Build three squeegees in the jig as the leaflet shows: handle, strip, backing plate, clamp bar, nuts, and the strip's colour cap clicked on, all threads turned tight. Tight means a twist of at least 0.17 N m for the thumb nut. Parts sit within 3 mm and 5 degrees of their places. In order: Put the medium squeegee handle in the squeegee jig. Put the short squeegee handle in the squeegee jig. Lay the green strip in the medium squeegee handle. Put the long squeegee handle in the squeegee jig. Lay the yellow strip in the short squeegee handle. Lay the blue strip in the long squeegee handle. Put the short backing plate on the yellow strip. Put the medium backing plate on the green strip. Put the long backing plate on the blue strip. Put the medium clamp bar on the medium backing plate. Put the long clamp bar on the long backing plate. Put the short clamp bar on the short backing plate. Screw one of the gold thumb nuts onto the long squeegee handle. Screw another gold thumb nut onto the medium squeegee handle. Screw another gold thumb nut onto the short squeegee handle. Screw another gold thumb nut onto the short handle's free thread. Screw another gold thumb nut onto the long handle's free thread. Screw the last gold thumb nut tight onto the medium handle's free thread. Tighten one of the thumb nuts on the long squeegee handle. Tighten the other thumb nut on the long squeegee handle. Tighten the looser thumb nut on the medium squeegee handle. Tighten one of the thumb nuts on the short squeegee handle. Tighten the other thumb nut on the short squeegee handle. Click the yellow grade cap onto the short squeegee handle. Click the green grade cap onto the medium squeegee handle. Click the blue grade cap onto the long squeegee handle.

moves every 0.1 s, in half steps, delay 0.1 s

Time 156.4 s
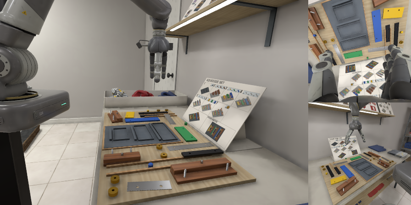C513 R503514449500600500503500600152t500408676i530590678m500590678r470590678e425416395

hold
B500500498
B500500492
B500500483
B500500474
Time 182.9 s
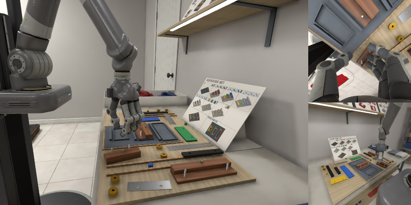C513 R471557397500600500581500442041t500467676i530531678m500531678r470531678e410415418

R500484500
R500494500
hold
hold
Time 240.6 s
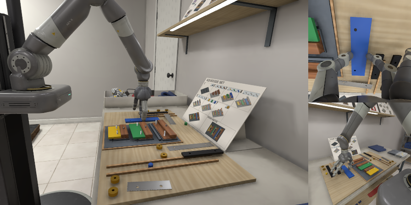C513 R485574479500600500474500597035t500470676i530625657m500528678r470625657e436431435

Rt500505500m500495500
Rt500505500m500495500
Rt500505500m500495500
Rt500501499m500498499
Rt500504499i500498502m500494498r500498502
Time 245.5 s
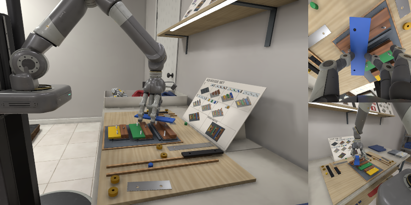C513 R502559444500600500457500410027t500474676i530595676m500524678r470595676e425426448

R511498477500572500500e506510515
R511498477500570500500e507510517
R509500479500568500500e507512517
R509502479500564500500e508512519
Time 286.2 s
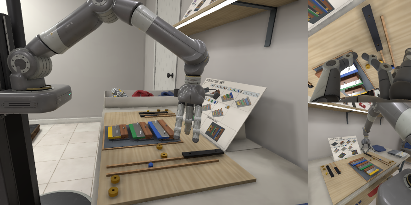C513 R537560401499600500482499402011t500482675i530624657m500516678r470623659e451448424

R549502442499448498500
R531512465502466499500
R513520483502484499500
R504514495499494498500
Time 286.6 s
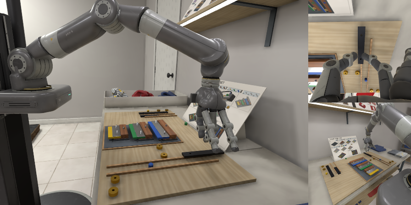C513 R547561388499600500522500402011t500482676i530625657m500516678r470625657e458459414

hold
hold
R500500500
hold
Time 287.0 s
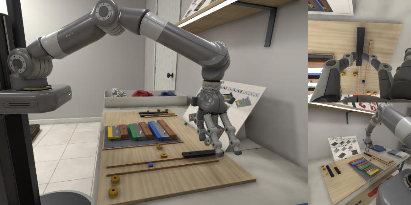C513 R548563388500600499524499403011t500482676i530625657m500516678r470625657e458460413

hold
hold
R499512498500502500500
R498526497
R498532497
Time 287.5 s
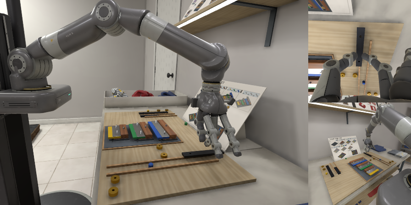C513 R548565388500600499524499403011t500482676i530625657m500516678r470625657e458461413

R499530498
R500526500
R500522500
hold
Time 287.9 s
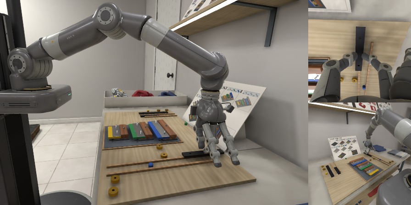C513 R547571387500600499523499403011t500482676i530625657m500516678r470625657e460464413

R500502500
R500500500
hold
Rt500503500m500496500
Rt500504500m500495500
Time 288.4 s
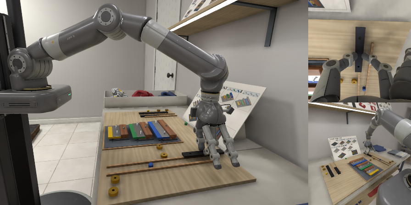C513 R548572387500600499523499403011t500482676i530625657m500516678r470625657e460464413

R500502500t500504500m500495500
Rt500504500m500495500
Rt500504500m500500499
Rt500504501
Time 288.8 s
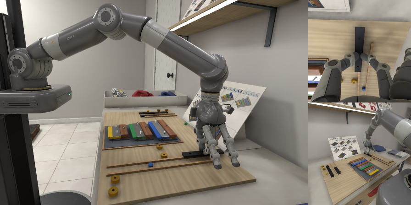C513 R548572387500600499523499403003t500486676i530625657m500512678r470625657e460464413

Rt500501499i500499501m500495498r500499501
Rt500504498i500495504m500490497r500495504
Rt500506496i500493506m500486495r500493506
R500502500i500492506r500493506
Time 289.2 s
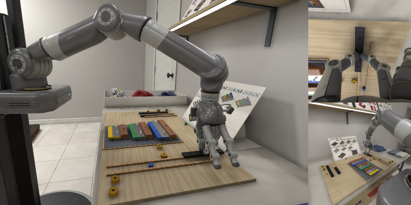C513 R548572387500600499523499403003t500486676i530622659m500513678r470622659e460464413

R500494503i500492506r500492506
R498482501i500492506r500492506
R500458500i500492505r500492506
R495440504500496500500i500492505r500492505
